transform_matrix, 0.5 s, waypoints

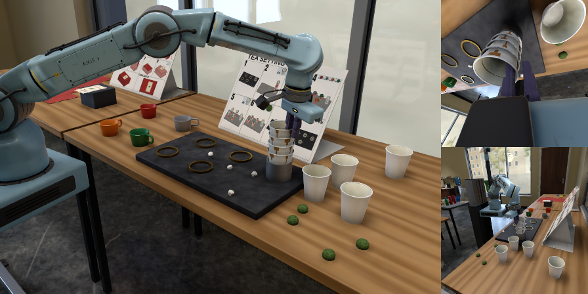R 483 -541 145, 6 12 -99, -38 -92 -13, 13. Base. Camera -364 -899 505, 76 51 -41, 56 -83 -1
matrix: 0.925 -0.375 0.058 0.483 -0.380 -0.917 0.119 -0.541 0.009 -0.132 -0.991 0.145; gripper: 0.013
base: 0.000 0.000 0.000

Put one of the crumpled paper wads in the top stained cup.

matrix: 0.925 -0.376 0.053 0.476 -0.380 -0.918 0.111 -0.537 0.007 -0.123 -0.992 0.171
